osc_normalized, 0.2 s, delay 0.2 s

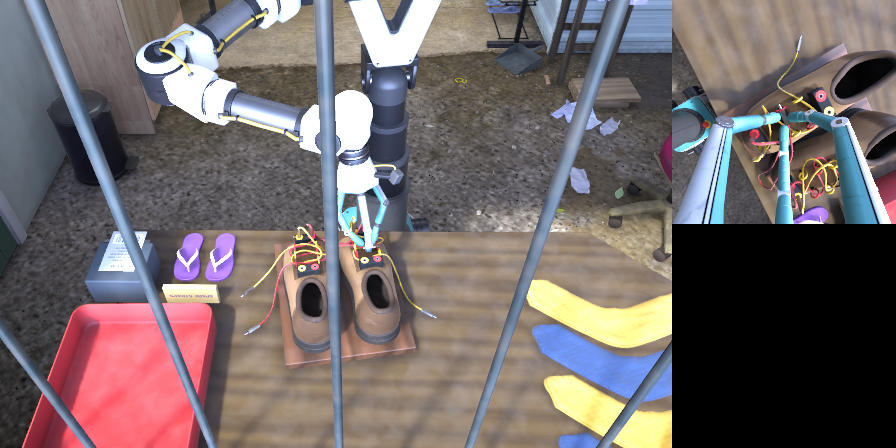R 480 -142 909, 21 10 -97, 50 -87 1, 13, tips 0 -13 199, 11 7 199, -11 7 199. Base. Camera 1298 -304 1835, -69 8 -72, 14 99 -2

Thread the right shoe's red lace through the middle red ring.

[-0.004, -0.002, -0.001, 0.000, 0.000, 0.000, 0.91, 0.000, 0.030, -0.001, -0.021, -0.013, -0.001, 0.020, -0.013, 0.004, 0.000, 0.000, 0.000]
